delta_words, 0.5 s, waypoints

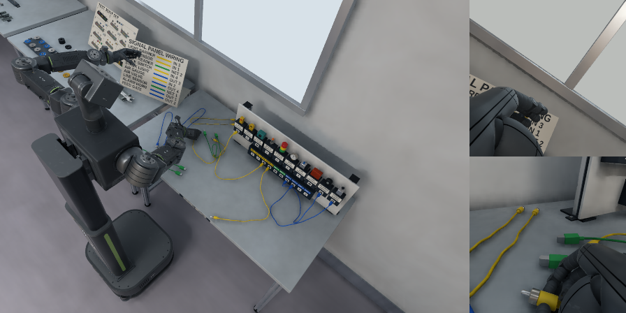R -61 1390 1204, 8 81 58, 100 -5 -7, 3, tips 14 26 90, 16 46 92, 5 37 58, -9 34 52, -18 33 47. L -381 1005 1341, 96 26 -12, -12 0 -99, 81, tips 13 10 103, 18 -89 104, 3 -90 105, -11 -90 102, -24 -88 86. Base. Camera 1390, 10 79 60, 99 -13 0

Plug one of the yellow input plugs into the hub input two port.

R right 0 close 3t501510495i501490495m500501495r500501496l500501496 L right 0 tipaway 0t500500500 B500500500
